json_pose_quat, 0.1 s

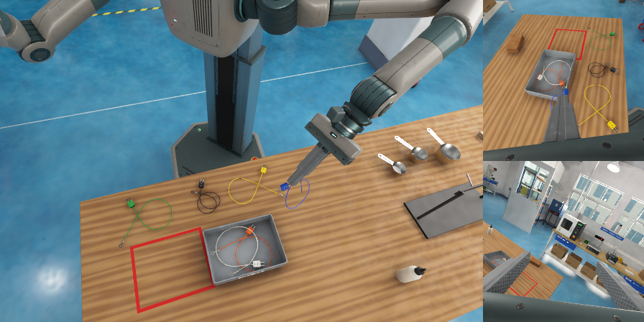R 628 -105 473, 40 91 -13, 89 -34 32, 128. L 367 483 173, 60 -24 -76, -37 -93 1, 0. Camera 734 506 780, -48 -23 -85, -52 85 6
{"right": {"position": [0.628, -0.105, 0.473], "rotation": [0.267, -0.554, -0.509, -0.602], "gripper": 0.128}, "left": {"position": [0.367, 0.483, 0.173], "rotation": [0.069, 0.923, -0.173, 0.338], "gripper": 0.000}}

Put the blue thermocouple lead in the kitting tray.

{"right": {"position": [0.627, -0.105, 0.473], "rotation": [0.267, -0.553, -0.509, -0.603]}, "left": {"position": [0.438, 0.465, 0.174], "rotation": [0.066, 0.921, -0.169, 0.346]}}
